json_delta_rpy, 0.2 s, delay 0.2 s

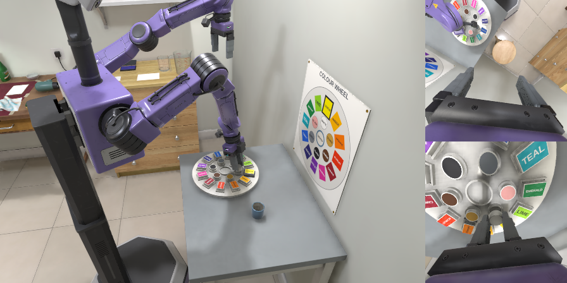R 496 -222 60, 7 -21 -98, 94 33 0, 29. L 587 22 468, 0 0 -100, 0 100 0, 94. Base. Camera -88 -954 864, 43 69 -59, 84 -55 -3

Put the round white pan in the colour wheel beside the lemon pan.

{"right": {"position": {"x": -0.8, "y": -0.5, "z": -6.3}, "grip": 0.28}}
